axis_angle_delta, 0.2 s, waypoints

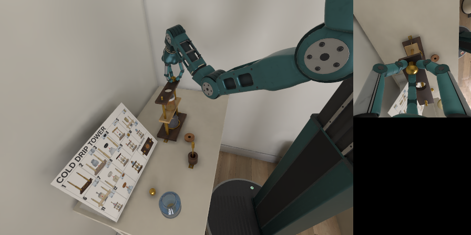R 442 -446 1014, 0 0 -100, -45 89 0, 24, tips 0 -21 153, 17 10 153, -18 10 153. Base. Camera 351 324 1474, 9 -71 -70, -100 -5 -7

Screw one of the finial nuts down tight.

position: 0.0 0.1 0.0; rotation: 0.01 0.00 -1.00 34.0; gripper: 0.8; thumb: 0.0 0.9 -0.4; index: -1.3 -0.7 -0.6; middle: 1.3 -0.8 -0.7
base: 0.0 0.0 0.0
